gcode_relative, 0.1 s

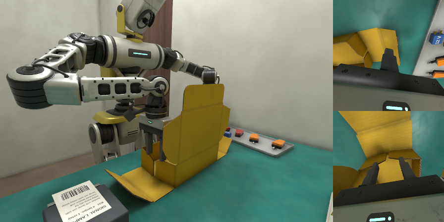R 377 -131 883, 1 0 -100, -100 -2 -1, 52. L 329 231 913, 11 -7 -99, 40 92 -2, 0. Base. Camera 752 -455 1129, -70 68 -22, 69 72 3

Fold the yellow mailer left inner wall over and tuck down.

T1 G91 G1 X0.0 Y0.0 Z0.0 A0.0 B0.0 C0.0 S52.5
T2 G91 G1 X13.1 Y14.6 Z-9.9 A-0.4 B-0.3 C6.7 S0.0
